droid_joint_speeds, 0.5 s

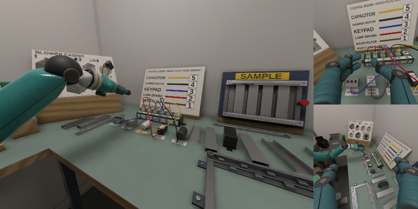R joints 75 59 -7 107 -71 79 -96, 422 -105 486, 28 86 -43, 96 -28 7, 126, tips 0 -75 146, 12 74 147, -12 74 147. L joints 19 38 9 121 21 -63 99, 559 384 179, 94 6 -34, -1 -98 -19, 21, tips 0 19 146, 12 -19 147, -12 -19 147. Torso joints 484. Base. Head 26 14. Camera 192 41 240, 87 43 -25, 44 -90 0

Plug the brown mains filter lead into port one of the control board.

done
